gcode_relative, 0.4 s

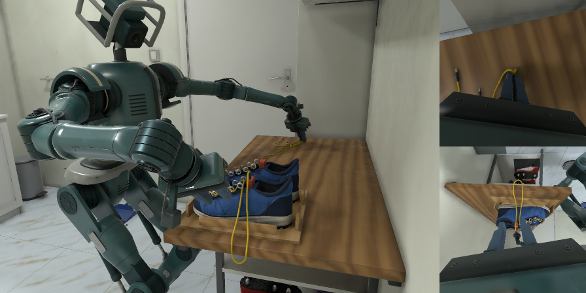R 543 -388 171, 10 74 -67, -94 -14 -30, 30. L 520 680 24, 23 45 -86, 91 -42 2, 5. Base. Camera 795 -931 435, -39 88 -27, 92 40 -3

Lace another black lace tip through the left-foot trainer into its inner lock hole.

T2 G91 G1 X0.8 Y1.1 Z-0.6 A0.0 B0.0 C0.0 S0.0
